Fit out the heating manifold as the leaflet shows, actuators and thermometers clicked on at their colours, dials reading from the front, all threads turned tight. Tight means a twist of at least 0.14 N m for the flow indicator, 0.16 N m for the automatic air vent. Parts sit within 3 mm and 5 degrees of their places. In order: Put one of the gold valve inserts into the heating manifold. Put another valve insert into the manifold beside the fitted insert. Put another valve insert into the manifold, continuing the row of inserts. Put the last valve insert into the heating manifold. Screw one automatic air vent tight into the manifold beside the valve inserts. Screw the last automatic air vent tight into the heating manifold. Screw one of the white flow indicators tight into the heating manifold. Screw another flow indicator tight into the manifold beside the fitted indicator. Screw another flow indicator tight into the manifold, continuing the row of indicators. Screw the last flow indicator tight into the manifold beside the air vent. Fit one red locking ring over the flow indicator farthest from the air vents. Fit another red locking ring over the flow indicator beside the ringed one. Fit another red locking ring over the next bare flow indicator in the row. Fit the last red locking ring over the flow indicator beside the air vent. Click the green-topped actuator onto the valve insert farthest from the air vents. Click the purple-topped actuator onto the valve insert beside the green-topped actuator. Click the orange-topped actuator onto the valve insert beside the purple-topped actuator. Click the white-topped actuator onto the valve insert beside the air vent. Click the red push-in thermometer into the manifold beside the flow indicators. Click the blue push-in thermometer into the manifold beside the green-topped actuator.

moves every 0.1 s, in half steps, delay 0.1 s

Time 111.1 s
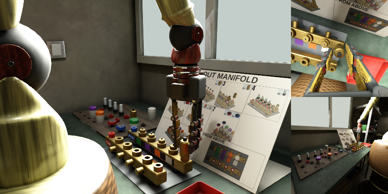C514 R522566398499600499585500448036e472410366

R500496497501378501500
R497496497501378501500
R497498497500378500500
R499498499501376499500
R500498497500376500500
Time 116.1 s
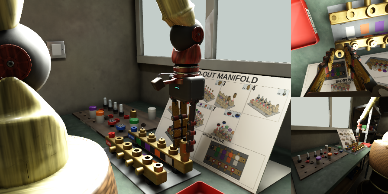C514 R522566398499600500467500594027e472411367

R500496497500626500500
R500496497500628500500
R500498497499628499500
R500498497499626499500
R500498497499626499500
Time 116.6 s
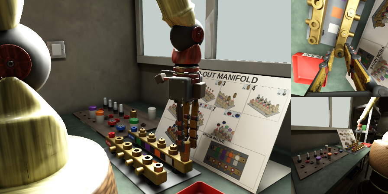C514 R522566398499600499571501571028e472411367

R500496497500628500500
R500496497501628499500
R500498497500626500500
R500498497500626500500
R499498496500620500510
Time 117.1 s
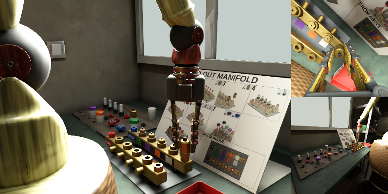C514 R522566398499600500595501468028e472411366

R500498497499578499508
R499496496497532500500
R500496497500508500500
hold
R499496496500502500500
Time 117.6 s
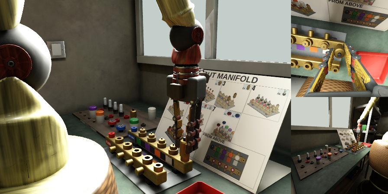C514 R522566398499600500571501429032e472410367

R499498499500494500500
R499498499500456500500
R499498499500416500500
R499496499500396500500
R500496497500392500500
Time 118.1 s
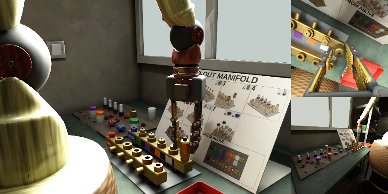C514 R522566398499600500593501462036e472411367

R499496496500392500500
R499498496500392500500
R499498499500392500500
R499498499501392501500
R500496497501392501500
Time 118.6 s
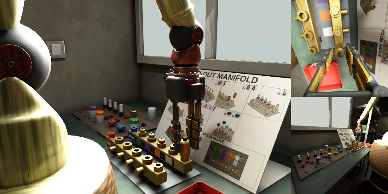C514 R522566398499600499582501557036e472411367

R500496497501392499500
R499496499501392499500
R497498497500392500500
R499498496500392500500
R500498497500398500486
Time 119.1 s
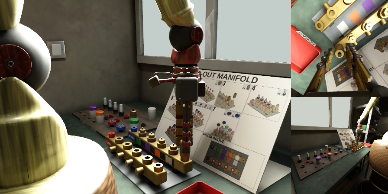C514 R522566398500600500498500600036e472410367

R500496497500436500500
R499496499500476500500
hold
hold
hold
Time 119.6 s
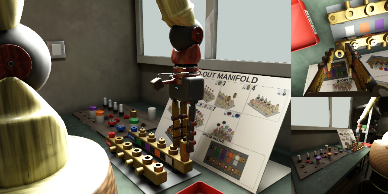C514 R522566398500600499460500592028e472410367

hold
hold
R499498496500508500500
R499498496500544500500
R499498496500584500500
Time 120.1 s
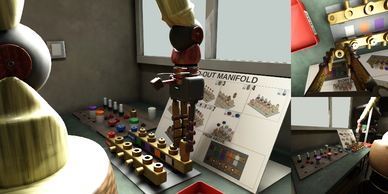C514 R522566398499600500465500594027e472410367

R500498497500606500500
R500498497500612500500
R500498497500612500500
R500498497500612500500
R500498497500610500500
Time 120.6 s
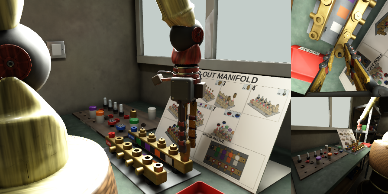C514 R522566398499600500555501583028e472411367

R500498497499610499500
R500496497499610499500
R500496497500612500500
R500498497500612500500
R500498497500610500500
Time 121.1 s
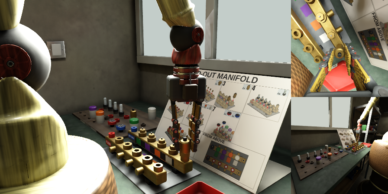C514 R522566398499600500600501500028e472411367

R500498497499596499500
R500496497500582500500
R500496497500562500500
R499496496500544500500
R500496497499524499500
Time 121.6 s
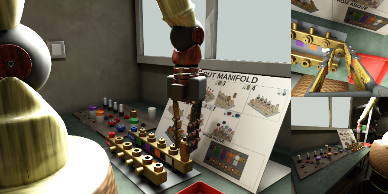C514 R522566398499600500575501434028e472411367

hold
hold
hold
R500496497501500499510
hold
hold
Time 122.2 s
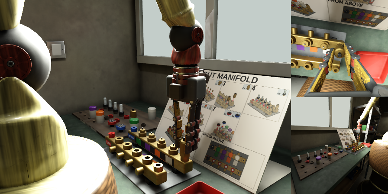C514 R522566398499600500570500429027e472411367

R500496497500500500500
hold
R500498497
hold
hold
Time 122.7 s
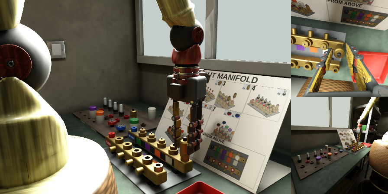C514 R522566398499600500570500429037e472410367

hold
hold
R497482497
R499464499500500500504
R494440506
R489428514500494500500
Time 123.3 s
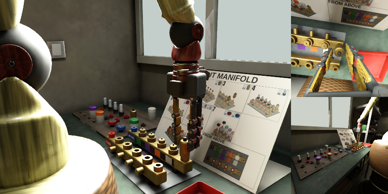C514 R522563398500600500570500429037e470409365

R479432538500474500500
R468450564501450501500
R456470592500428503500
R449484610500414503500
R445496620501406501500
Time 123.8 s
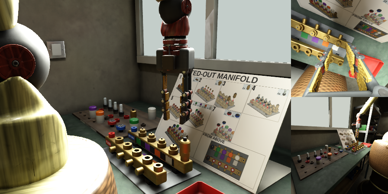C514 R516549411500600499589500455041e460405364

R445504620501404501500
R446508622501404501500
R449510622503404503500
R451510623503402503500
R454510623503402503500
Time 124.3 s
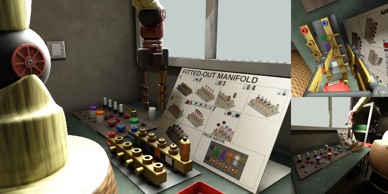C514 R502550443500600498593501538041e462408380

R455510625504404501500
R456512626504404501500
R459514626503404500500
R461514627501404501500
R463518625501406501500
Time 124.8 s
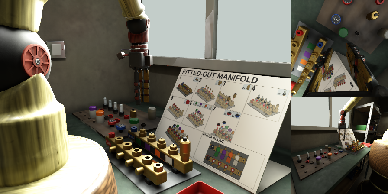C514 R491554477500600498530501595041e461417401

R468522617503410503500
R473524598504424501500
R479526578503438500500
R485528555503458500500
R489530540503476500500
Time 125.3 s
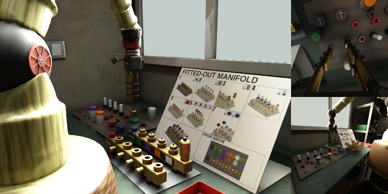C514 R484560505500600498459502591041e460431421

R494524523503490500500
R497516508
R499508501
hold
hold
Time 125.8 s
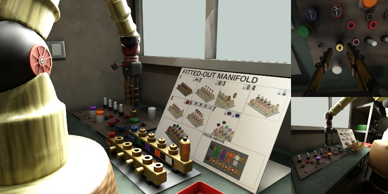C514 R482566511500600499449501586041e461437427

hold
R499506496
R499516496
R499528496
R499530499
R497530497
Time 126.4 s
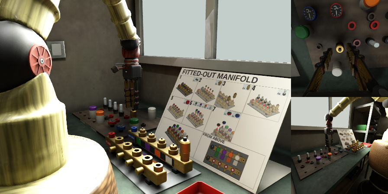C514 R482570511500600499449501586041e461439428

R499526496
R499516496
R500508497
hold
hold
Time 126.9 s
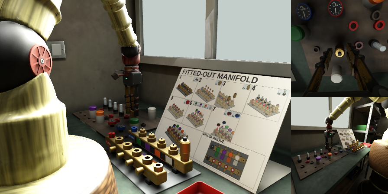C514 R482576511500600499449501586041e461442430

R497496497500500500478
hold
hold
hold
hold
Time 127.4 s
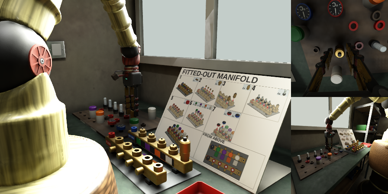C514 R482577511500600499449501586036e461442431

hold
hold
hold
hold
hold
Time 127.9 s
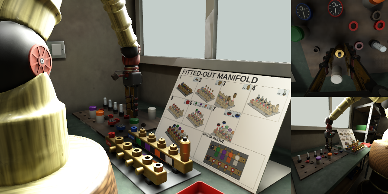C514 R482577511500600499449501586027e461442431

hold
hold
R500482497
R500464494501498501500
R501442484503494500500
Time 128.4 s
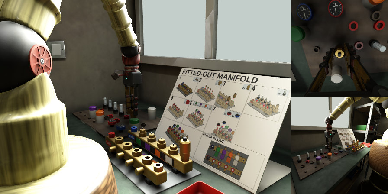C514 R482575511500600499449501586027e461442430

R504428465500486500500
R510428434500464500500
R515440405500440500500
R520456381500424500500
R521468371497414500500
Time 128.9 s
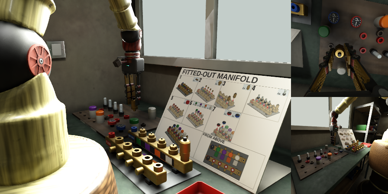C514 R485560496500600501424499565027e461427417

R522478367497410500500
R521484366499408499500
R522486364499408499500
R521488363497406497500
R522488364497406497500
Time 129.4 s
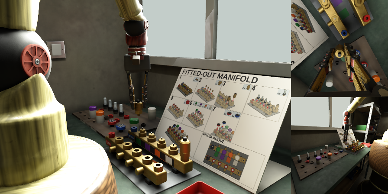C514 R491555461499600501401500488027e460414393

R522490364497408500500
R524488363497408500500
R522488361499408499500
R522490361499408499500
R521492363497408497500
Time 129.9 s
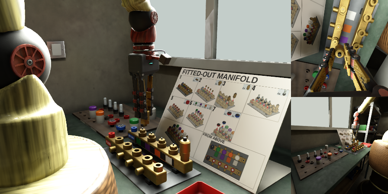C514 R497553426499600501443501418027e456406370

R521496368497410497500
R521500374497414497500
R520510390497426500500
R515518408497438500500
R511526432496458499500
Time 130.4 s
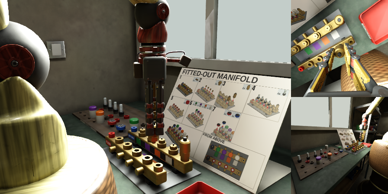C514 R502554394498600501513502401027e450403354

R508528452497474497500
R503526472
R500520486
R500510494
hold
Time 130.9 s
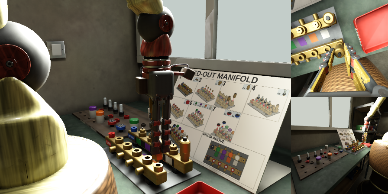C514 R503561386499600500530500404027e453405355

hold
hold
R500502497
R501506499
R501508499
R501508499
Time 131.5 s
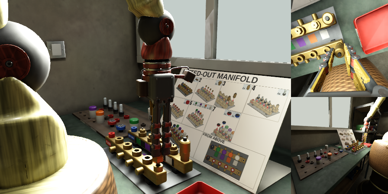C514 R504562386499600500529500404027e455405356

R500510497
R499508496
R499504496
R500500497
hold
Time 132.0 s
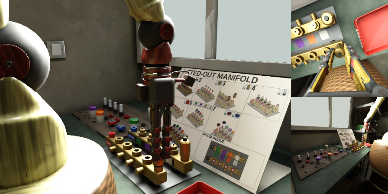C514 R503565386499600500529500404027e457406357

hold
R500500497500548500500
R500500497500598500500
R500500497500622500500
R500500497500624500500
R499500499500624500500
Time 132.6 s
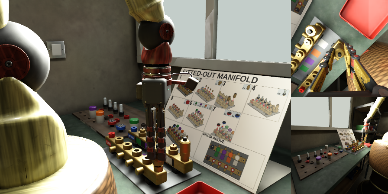C514 R504565385499600500464500407027e457406357

R499500499500624500500
R499500499500624500500
R499500499500624500500
R500500500500624500500
R500500500500624500500
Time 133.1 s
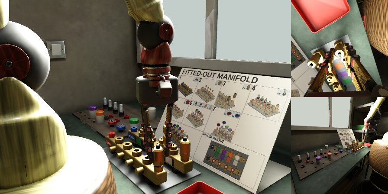C514 R503565385500600500400500492027e457406357

R500500500500624500500
R500498500500624500500
R501498499501624499500
R501498499501624499500
R501498499501624499500
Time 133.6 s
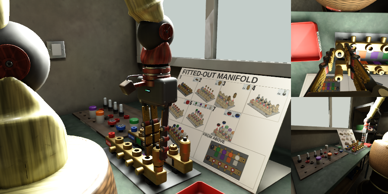C514 R503565385499600499449500586027e457406357

R501498499501624499500
R501498499500624500500
R501498499500624500500
R501498499500626500500
R500498497499624499500
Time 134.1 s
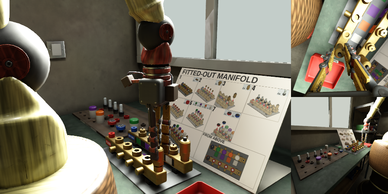C514 R503565386499600500555501584027e457406357

R500498497499624499500
R500498497500624500500
R501498496500624500500
R500498497500622500500
R499498496500622500500
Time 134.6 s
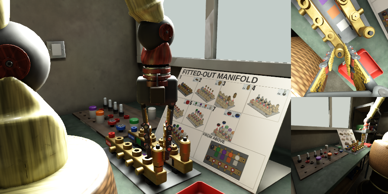C514 R503565386499600500599501486027e457406357

R499498496499614501510
R499498496499574501509
R499498496500528500500
hold
hold
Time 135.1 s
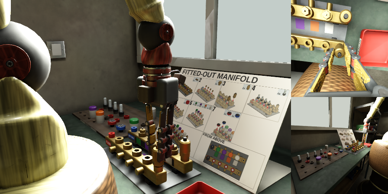C514 R503565386499600500570500428029e458406357

hold
R499498499500492500500
R499498499500450500500
R499496499500406500500
R499496499500382500500
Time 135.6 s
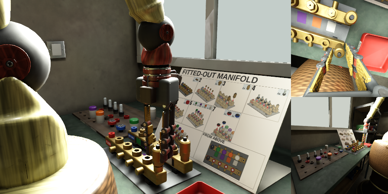C514 R503565385499600500585501447036e458406358

R499496496500378500500
R499498496500376500500
R500498497501376501500
R499498499501378501500
R499496499500378500500
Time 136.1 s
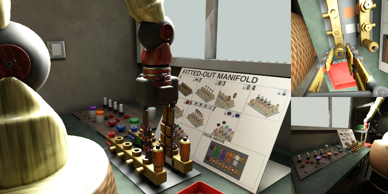C514 R503565385499600499585501553036e458406358

R497496497501378499500
R500498497501378499500
R500498497500378500500
R500498497500376500500
R499498499500376500500
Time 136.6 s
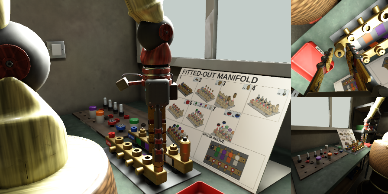C514 R503565385500600500501500600036e458406358

R497498497500378500500
R497496497500378500500
R500496497500376500500
R500498497500376500500
R500498497500378500500
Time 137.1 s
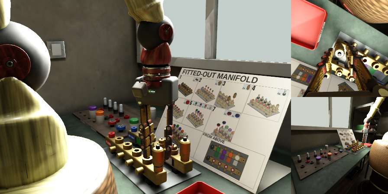C514 R503565385500600500406500533036e457406357

R499498499500378500500
R497496497500378500500
R497496497501376499500
R500496497503376500500
R500498497500378500500
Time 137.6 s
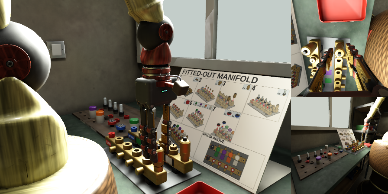C514 R503565385500600500429500430036e457406357

R500498497500378500500
R499498499500376500500
R499498499500386500483
R497498497500428500500
R499496496501472499500
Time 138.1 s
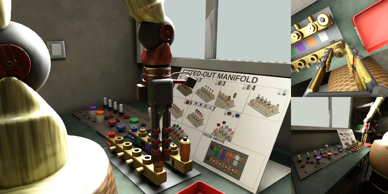C514 R503565386499600499526500403036e458406358

hold
hold
R499498499
hold
hold
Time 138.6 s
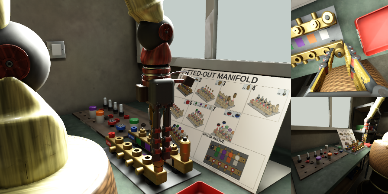C514 R503565386500600500531500405027e457406357

hold
hold
hold
hold
R500498497500550500500
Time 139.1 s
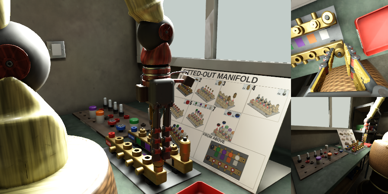C514 R503565385500600500531500405027e457406357

R500498497499600501500
R500498497499620501500
R500498497500622500500
R499498496500624500500
R500498497500624500500
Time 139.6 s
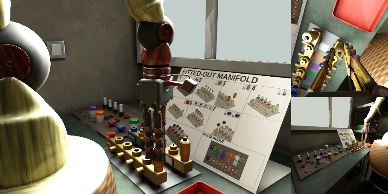C514 R503565385500600500444500417027e458406357

R500498497500622500500
R500498497500622500500
R499498499500622500500
R499498499500624500500
R500498497500624500500
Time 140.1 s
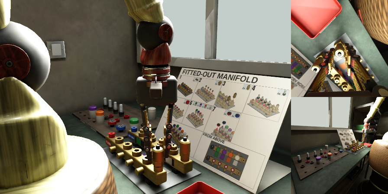C514 R503565385500600500401500513027e458406358

R500498497500624500500
R500498497500622500500
R500498497500622500500
R500498497500624500500
R500498497500624500500
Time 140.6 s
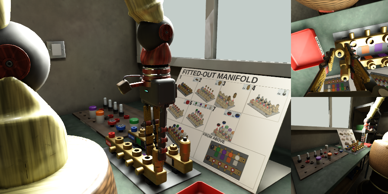C514 R503565385500600499469500595027e458406358

R500498497500622500500
R500498497500622500500
R500498497500624500500
R500498497500624500500
R500498497500622500500
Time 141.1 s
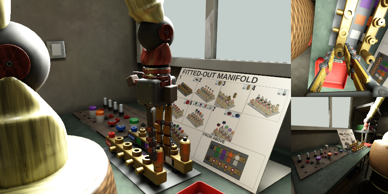C514 R503565385499600499572501569027e458406358

R500498497500622500500
R500498497500624500500
R500498497500624500500
R500498497500622500500
R500498497500614500510
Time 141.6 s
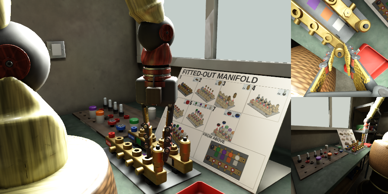C514 R503565385499600500594501465027e458406358

R500498497500574500509
hold
R500498497500504500500
hold
hold
